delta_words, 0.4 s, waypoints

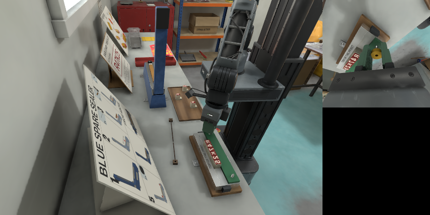R 186 436 467, 0 100 -1, 52 1 85, 23. Base. Camera 511, 2 61 79, 100 -3 0

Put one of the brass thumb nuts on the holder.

R down 2 near 1 tipaway 0 close 23 B500500500
